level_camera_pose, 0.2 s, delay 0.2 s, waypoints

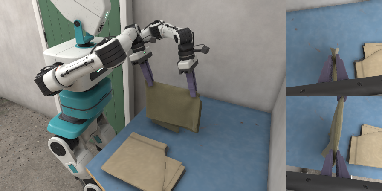R 42 469 942, 35 92 -19, -46 0 -89, 9. L 232 472 843, 25 96 -14, -46 0 -89, 11. Base. Camera 1533, 0 50 87, 100 -1 0
R510617486535592481454500411009 L558618461525596486454500411011 B500500500

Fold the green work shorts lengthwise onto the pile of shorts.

R511617489535592483457500410007 L559618466526596488457500410009 B500500479
